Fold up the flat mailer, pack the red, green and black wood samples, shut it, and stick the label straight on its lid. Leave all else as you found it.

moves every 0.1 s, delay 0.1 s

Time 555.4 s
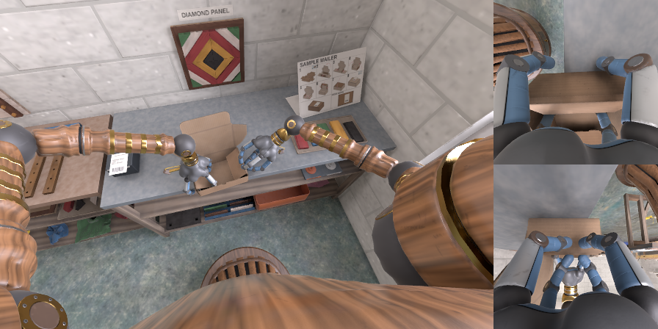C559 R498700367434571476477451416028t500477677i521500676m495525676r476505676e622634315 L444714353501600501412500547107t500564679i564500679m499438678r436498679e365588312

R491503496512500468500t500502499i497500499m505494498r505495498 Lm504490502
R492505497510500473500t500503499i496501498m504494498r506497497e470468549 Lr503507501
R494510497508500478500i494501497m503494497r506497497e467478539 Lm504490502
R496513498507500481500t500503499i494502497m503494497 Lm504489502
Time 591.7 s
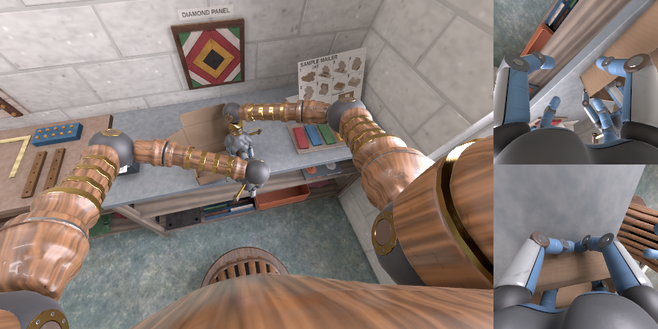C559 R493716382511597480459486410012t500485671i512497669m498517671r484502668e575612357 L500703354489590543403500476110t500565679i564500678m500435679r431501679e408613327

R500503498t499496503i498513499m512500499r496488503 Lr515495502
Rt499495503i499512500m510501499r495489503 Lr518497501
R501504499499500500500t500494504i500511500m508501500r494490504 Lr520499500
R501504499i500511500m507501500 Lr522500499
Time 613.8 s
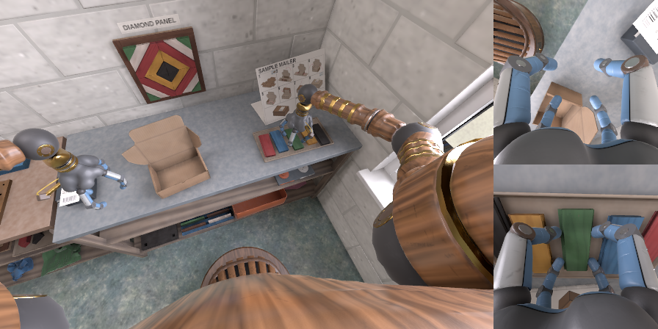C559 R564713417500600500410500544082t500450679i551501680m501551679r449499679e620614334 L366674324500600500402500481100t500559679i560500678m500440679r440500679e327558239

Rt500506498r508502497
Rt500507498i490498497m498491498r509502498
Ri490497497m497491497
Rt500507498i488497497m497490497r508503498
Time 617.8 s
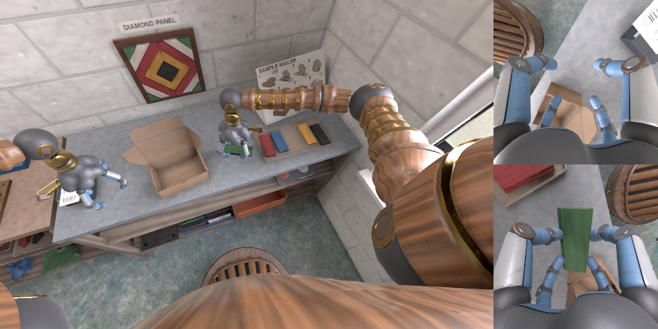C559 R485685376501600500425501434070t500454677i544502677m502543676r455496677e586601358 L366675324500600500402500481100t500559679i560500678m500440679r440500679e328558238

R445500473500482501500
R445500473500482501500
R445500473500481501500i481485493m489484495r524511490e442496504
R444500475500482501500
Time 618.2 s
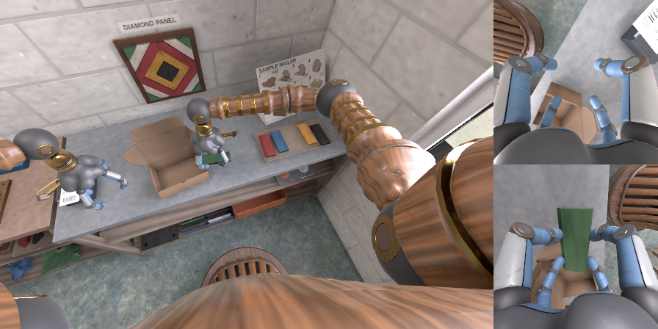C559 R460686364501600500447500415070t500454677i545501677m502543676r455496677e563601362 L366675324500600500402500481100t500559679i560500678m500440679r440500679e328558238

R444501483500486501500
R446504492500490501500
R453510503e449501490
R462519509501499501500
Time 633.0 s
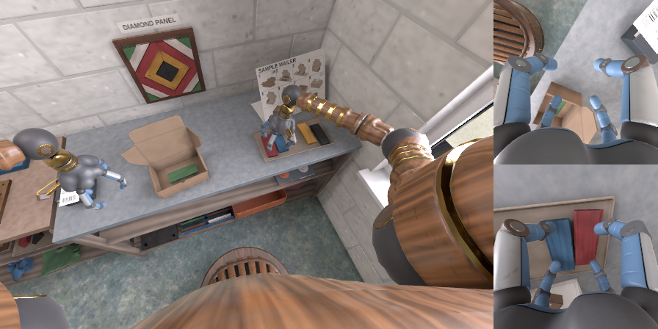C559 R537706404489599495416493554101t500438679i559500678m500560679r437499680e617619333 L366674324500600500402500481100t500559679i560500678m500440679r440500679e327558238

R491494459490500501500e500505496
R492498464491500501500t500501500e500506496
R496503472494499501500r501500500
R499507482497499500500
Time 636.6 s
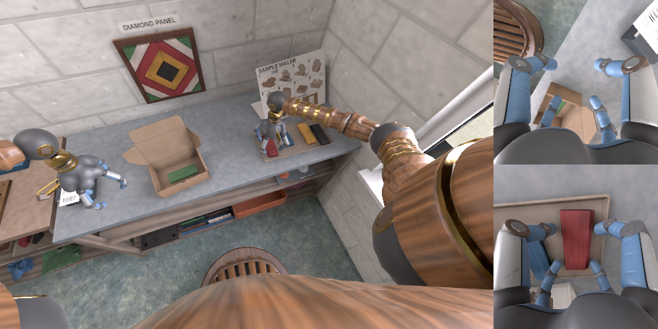C559 R531712405500600500415500553100t500440679i560500678m500560679r440500679e609620339 L366674324500600500402500481100t500559679i560500678m500440679r440500679e327558238

hold
hold
Rt500503500i498500500m500497500r502500500
R500500499t500509500i492500500m500492500r508500500
Rt500512500i489500500m500488500r512500500
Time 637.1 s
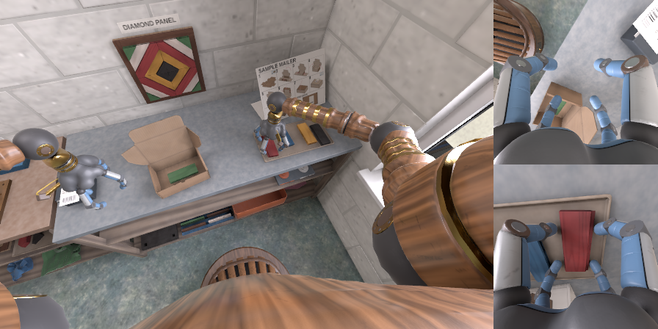C559 R531713405500600500415500553100t500440679i559500678m500560679r440500679e609619339 L366674324500600500402500481100t500559679i560500678m500440679r440500679e328558238

Rt500512500i489500500m500488500r512500500
Rt500501500i499500500m500499500r500499500
Rt500507497i490499497m499490497r509501497
Rt500515494i479498493m499478492r520501493
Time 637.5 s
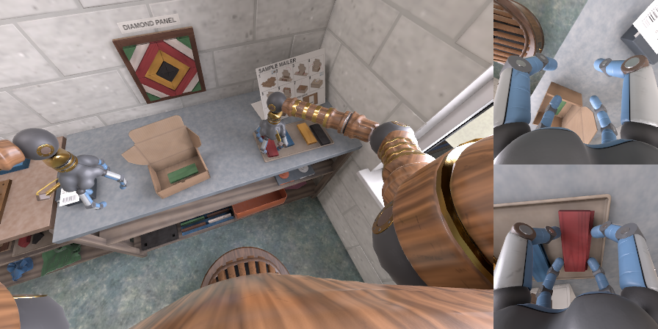C559 R531713405500600500415500553082t500449680i552501679m501552679r449499679e609619339 L366674324500600500402500481100t500559679i560500678m500440679r440500679e328558238

Rt500521492i472498490m498472489r528502490
Ri477497492m497478492r524503491
Rt500519494i473495491m495474491r521506493
R501502499t500517494i474493490r519507493
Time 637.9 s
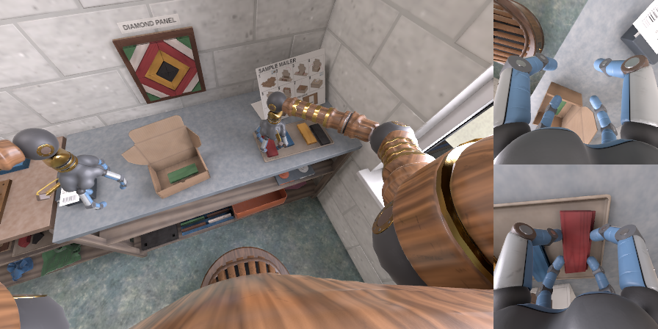C559 R531712405500600500415500553070t500456677i547504677m503546677r458496676e609619339 L366674324500600500402500481100t500559679i560500678m500440679r440500679e328558239

Ri474491490m494474490r519508493
Rr519509493
hold
Ri474489490r519510493
hold
R500503499i474488489r519512492
hold
Ri473487489m493474489r519513492
R501502499
R501500499i473486489m492473489r519514492
R500497499
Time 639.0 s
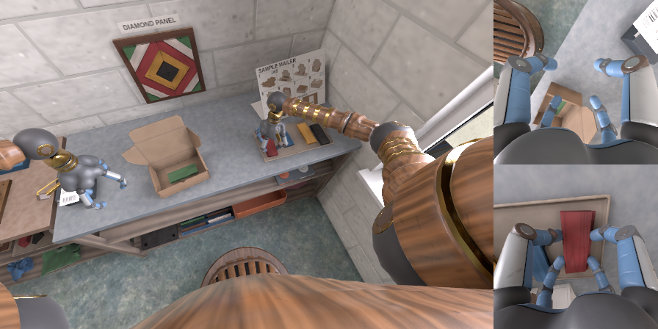C559 R531712405500600500415500553070t500456677i547504678m503546678r458497676e609619339 L366674324500600500402500481100t500559679i560500678m500440679r440500679e328558239

R500492499t501516494i473485488m491473489r519515492
R501488499
R502484499t501516494i473484488m489473489
R501483499t501516494r518515492
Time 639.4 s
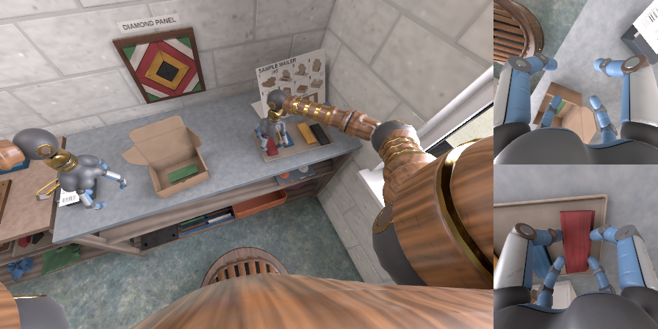C559 R531709405500600500415500553070t500456677i547503678m504546678r458498676e609618339 L366674324500600500402500481100t500559679i560500678m500440679r440500679e328557238

R501489499
Rt501516495i473483488m488473489r518516493
hold
hold
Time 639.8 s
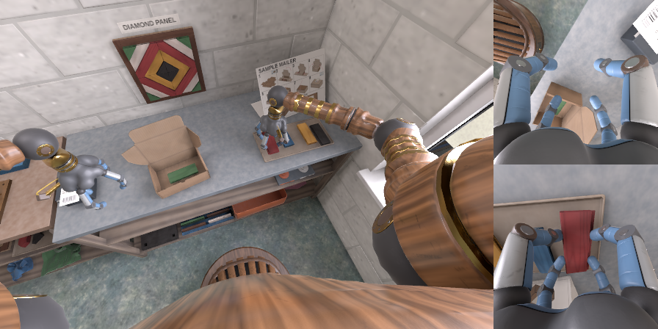C559 R531705405500600500415500553070t500456677i547503678m504546678r458499677e610616340 L366674324500600500402500481100t500559679i560500678m500440679r440500679e328558238

R499491499500499500500
R495482496500496500500t501516494i473482488m486473489r519516492
R483477488500486500500e496486510
R469477480500476500500e490484515
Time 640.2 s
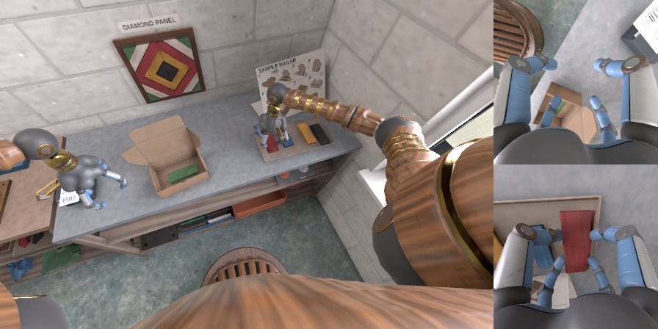C559 R529702405500600500414500551070t500456677i547503678m504546678r458499677e611615340 L366674324500600500402500481100t500559679i560500678m500440679r440500679e327558238

R461481475500470500500e484486517
R458486473499468500500t501516494m485473488e479489518
R458487473499468500500t501516494e476490518
R458488473499467500500t501516494m484472488e474489518
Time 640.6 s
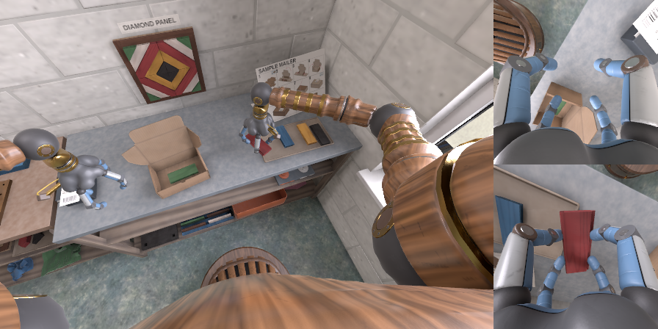C559 R511693393501600500400501504070t500456677i547503678m504546678r458499677e606609347 L366675324500600500402500481100t500559679i560500678m500440679r440500679e328558239

R458488474500467500500t501516494e472488518
R458488473500468501500t501516494e470489517
R457488472499469501500t502516494m483472488e467491516
R456490473499470500500t502516494e463491516
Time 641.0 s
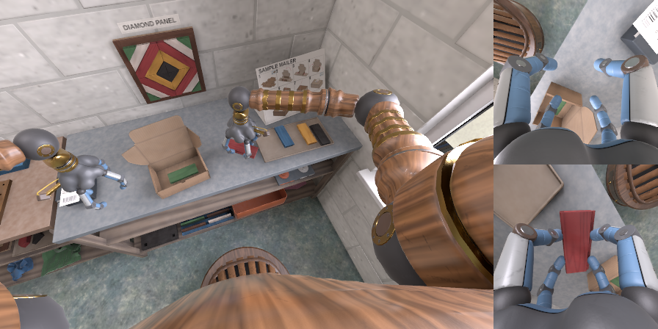C559 R492688381500600501411501455070t500456677i547503678m504546678r458498677e594604355 L366675324500600500402500481100t500559679i560500678m500440679r440500679e328558238

R453493473500473500500t502516494e457492515
R451496473500477501500t502516494m482472488e454496512
R449498473500479501500t502516494e450499509
R447500473500480500500t502516494e447500506
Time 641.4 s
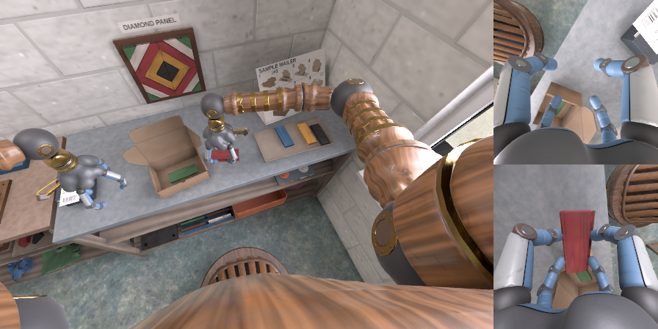C559 R470685370501600500435501424070t500456677i546503678m504546678r458498677e576600361 L366674324500600500402500481100t500559679i560500678m500440679r440500679e328557238

R446500472500481501500t502516494e444498504
R445500473500481501500t502516494m481472487
R445501480500484501500t502516494
R446503488500488501500t502516494
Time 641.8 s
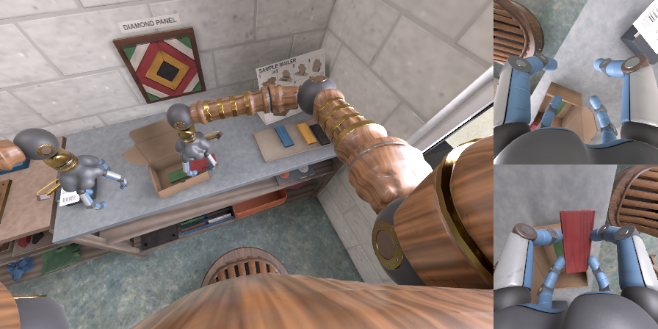C559 R449686359501600500458501409070t500456677i546504678m504546678r458498677e552599363 L367675324500600500402500481100t500559679i560500678m500440679r440500679e328558239

R451507499500493501500t502516494e448500491
R457513507t502516494e453501489
R469525509t502516494
R482535508t502516494
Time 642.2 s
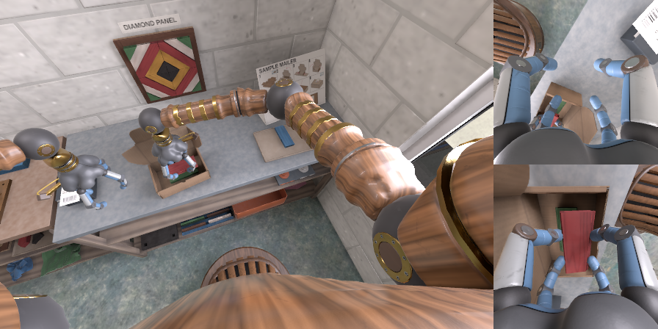C559 R425691358501600499469500405070t500456677i546504678m504546678r458498677e529599359 L367675324500600500402500481100t500559679i560500678m500440679r440500679e329557239

R494536506501500501500t502516494
R500531503t502516494
R502521502t502516494
R502513501t502516494
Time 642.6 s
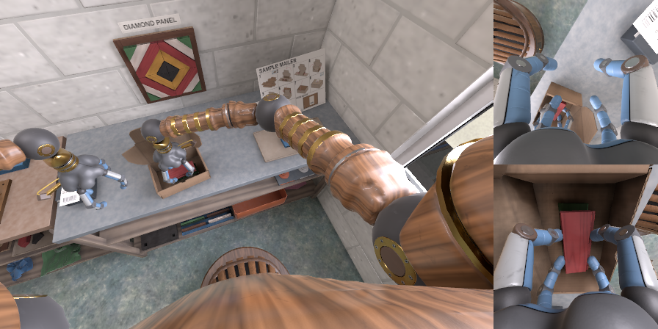C559 R421706360501600499470500405070t500456677i546504678m504546678r458498677e521607354 L367674324500600500402500481100t500559679i560500678m500440679r440500679e328557239

R502506501t502516494
R501503500t502516494
Rt502516494
Rt502516494
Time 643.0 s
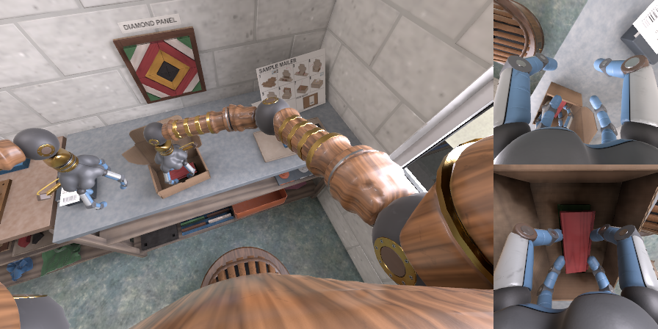C559 R421709361501600500469500405070t500456677i546504678m504546678r458498677e521609353 L367674324500600500402500481100t500559679i560500678m500440679r440500679e328557239

Rt502516494
Rt502516494
Rt502516494
Rt502516494
R502499499t502516494
Rt502516494
Rt502516494
Rt502516494
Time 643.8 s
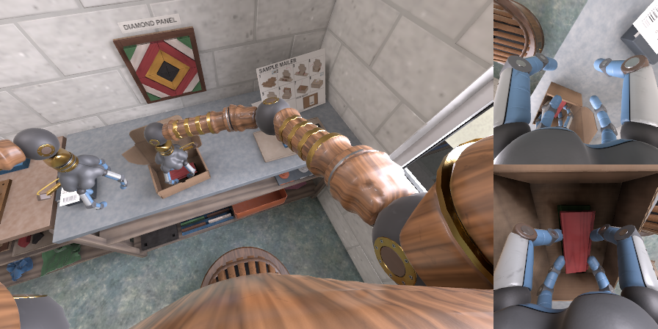C559 R421709361501600500469500405070t500456677i546504678m504546678r458498677e521609353 L367674324500600500402500481100t500559679i560500678m500440679r440500679e328558239

Rt502516494
Rt502516494
Rt501508498i485493495m493485495r511505497
R501501500t500499500i499500500m500499500r501500500e496498499
Ri501500500m500501500r499500500
Rt500499500i502500500m500502500r498501500
R502500499t500498500i502499500m499503500r497501500
R502499499t500497500i503499500m499503500r497501500
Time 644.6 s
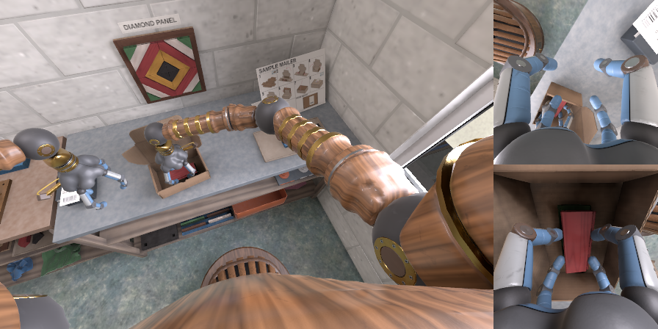C559 R421709361500600500469500405074t500454678i548505678m505548678r456497677e521608353 L367674324500600500402500481100t500559679i560500678m500440679r440500679e328558239

R502498499t500490501i510497501m497510501r488502501
R501496499t500490501i511496501m497510501r489502501
R501488499i506497501m497506501
R502476498
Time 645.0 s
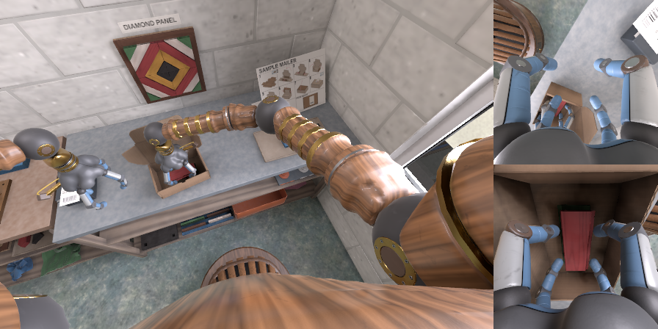C559 R421708361501600500469500405093t500444679i558501679m501557679r445499678e521608353 L367674324500600500402500481100t500559679i560500678m500440679r440500679e328557239

R507464494t500497500i502499500m499502500r496501501
R514456489e516480513
R526459485t500498500m500502500e526483514
R540472481500501500500r498500500e537491513
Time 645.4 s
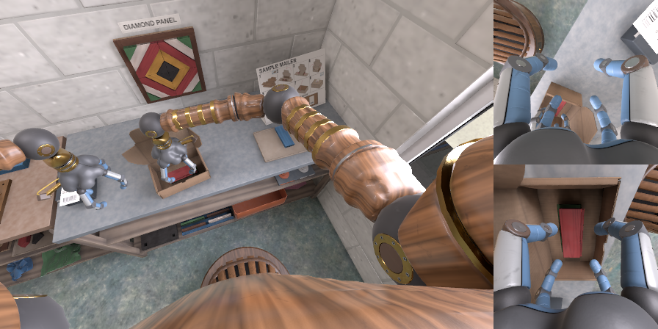C559 R425692358500600501469501405098t500441679i560500679m500559679r441500679e527602357 L367675324500600500402500481100t500559679i560500678m500440679r440500679e329558239

R551485485499505500500e546498510
R559492496499510499500e553501507
R563496509499514499500e557503504
R563498519499517499500e559504500
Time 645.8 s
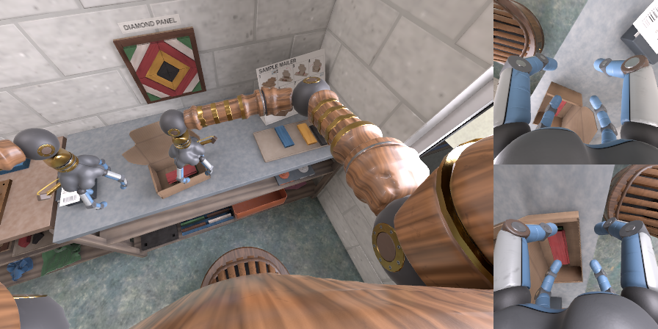C559 R448686354499600501459501409099t500440679i560500679m500559679r440500679e548600363 L367675324500600500402500481100t500559679i560500678m500440679r440500679e328558239

R563499525499519499500e558501497
R563500526499520499500
R562499526499519499500
R562498526499518499500
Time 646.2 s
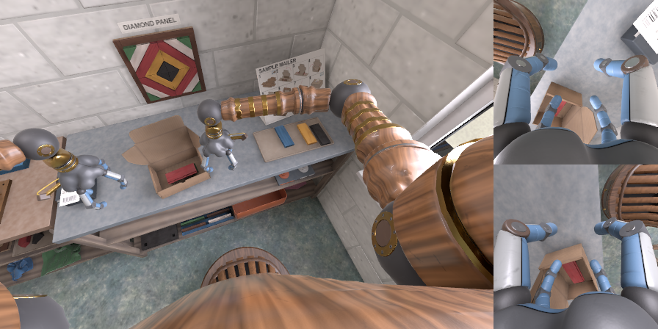C559 R474685365500600501435500424099t500440679i560500679m500559679r440500679e575600361 L366675324500600500402500481100t500559679i560500678m500440679r440500679e328558238

R562498527500516499500e551496486
R561498527500514500500e548492485
R560498527500513500500
R560498527500513499500
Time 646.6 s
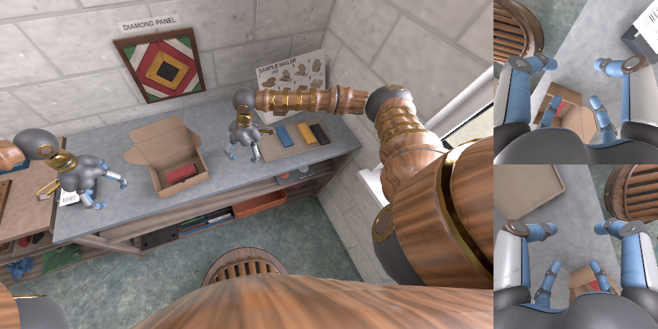C559 R501685378499600500419500442099t500440679i560500679m500559679r440500679e599599354 L366674324500600500402500481100t500559679i560500678m500440679r440500679e328558238

R561498528500513499500
R561497528500513499500e535492481
R561497528500513499500e532491481
R560497527500513500500e528494481
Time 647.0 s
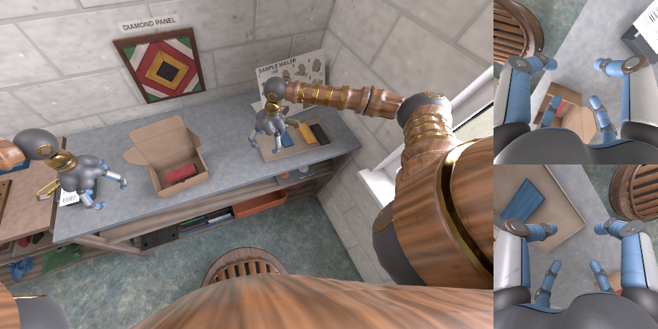C559 R527684390500600500409500459099t500440679i560500679m500559679r440500679e618597345 L366675324500600500402500481100t500559679i560500678m500440679r440500679e327558238

R560498527500513500500e525495482
R560498528501512499500e521495484
R559499528501513499500e518495485
R559503526500515500500e514500486
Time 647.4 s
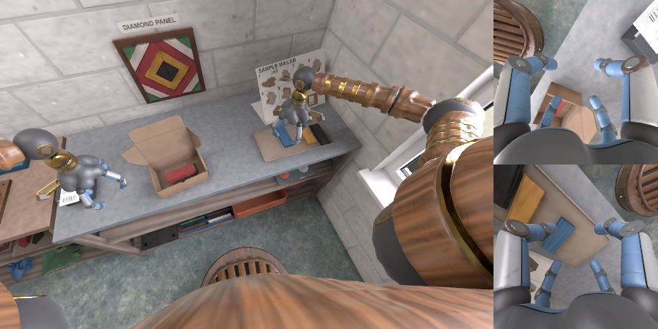C559 R553683403500600500403500478099t500440679i560500679m500559679r440500679e630595336 L366674324500600500402500481100t500559679i560500678m500440679r440500679e327558238

R557511525500518500500e509506488
R554521523501521499500e504511491
R553528522501523499500e500514494
R551532521501525499500e496517496
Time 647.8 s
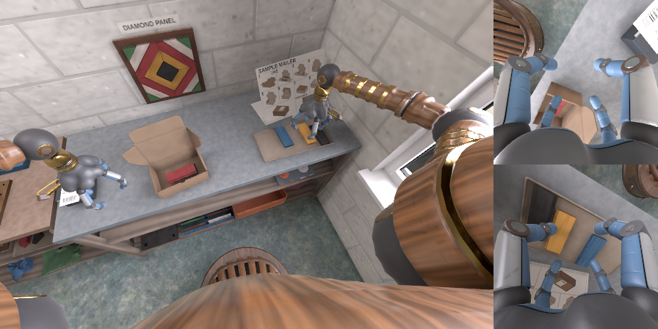C559 R578690414500600499400500507099t500440679i560500679m500559679r440500679e635597330 L366674324500600500402500481100t500559679i560500678m500440679r440500679e327558239

R547531519501524499500e493516499
R540527516501521499500e492514501
R531521513501516499500e491511503
R521515508501511499500e492508503
